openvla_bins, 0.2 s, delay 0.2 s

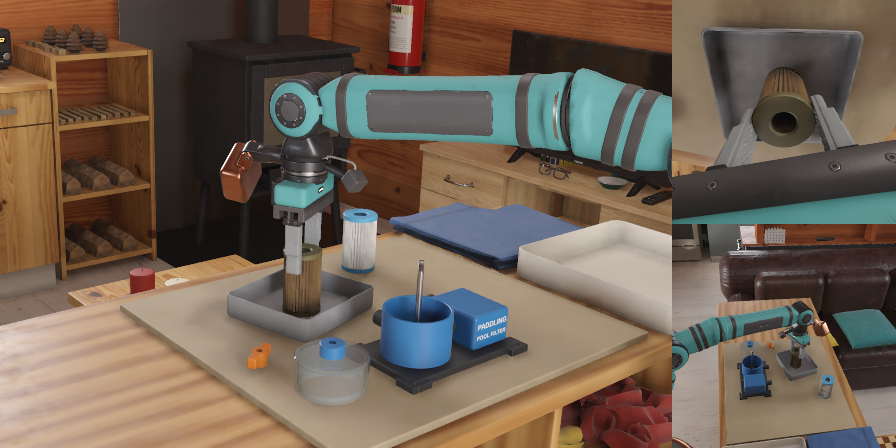R -48 49 1396, -4 95 31, -36 28 -89, 55. Camera 584, 4 -95 -31

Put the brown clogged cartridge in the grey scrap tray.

128 129 128 128 128 128 176
